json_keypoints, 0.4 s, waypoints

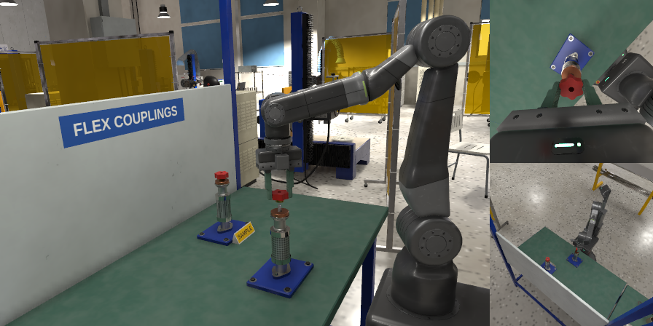R 409 76 248, 0 0 -100, -77 -64 0, 44. Base. Camera 11 912 580, 50 -83 -26, -86 -50 -5
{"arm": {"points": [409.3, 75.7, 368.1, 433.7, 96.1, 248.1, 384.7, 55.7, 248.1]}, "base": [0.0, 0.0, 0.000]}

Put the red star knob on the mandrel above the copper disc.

{"arm": {"points": [411.7, 73.3, 345.1, 432.1, 90.5, 225.1, 390.8, 56.4, 225.1]}, "base": [-0.1, -0.1, 0.000]}
